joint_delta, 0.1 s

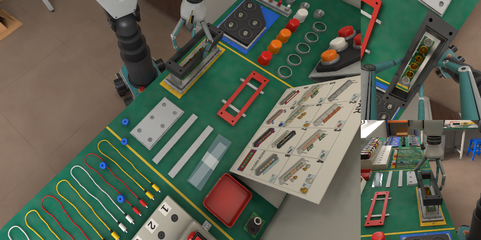R joints 128 -2 -111 108 -64 63 77, 317 155 886, 0 0 -100, -94 -35 0, 88, tips 0 -61 199, 38 24 199, -38 24 199. Torso joints 254. Base. Camera 757 -139 1483, -31 17 -93, 50 87 -1

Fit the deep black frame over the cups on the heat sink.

R497498496501495495503485t500519500i496487499m503488499 B500500500
